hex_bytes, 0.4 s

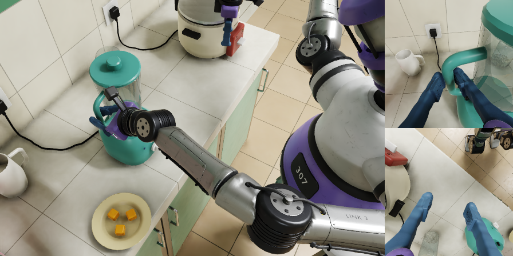R 112 676 869, 0 100 0, -14 0 -99, 56. L -240 684 541, -76 45 47, 44 -17 88, 15. Camera 948, 0 80 59, 100 0 0

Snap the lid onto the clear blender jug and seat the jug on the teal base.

80080080080080080070C7B37EF8287FA7DA7EAFFF
